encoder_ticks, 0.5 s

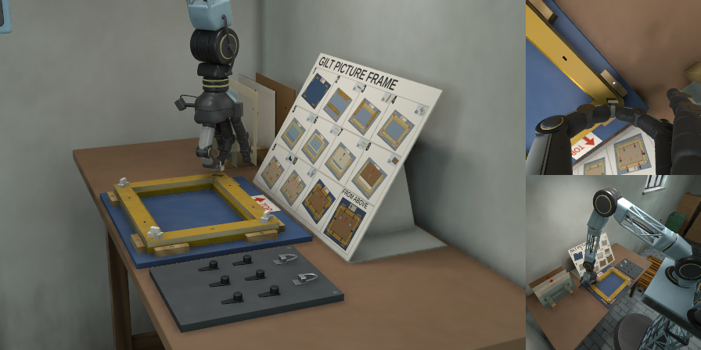R joints -12 63 2 107 -12 9 -15, 629 137 50, 1 0 -100, 77 64 0, 5, tips 0 -16 159, 30 97 176, 0 12 161, -30 95 176. Torso joints 820. Base. Camera 26 -1308 538, 42 85 -31, 90 -45 0
1911,2767,2070,3270,1911,2154,1876,5,0,-16,159,30,97,176,0,12,161,-30,95,176,820,0,0,2048

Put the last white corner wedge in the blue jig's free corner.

1932,2786,2080,3262,1906,2140,1866,0,0,-2,150,30,97,176,0,-9,147,-30,95,176,820,0,0,2048
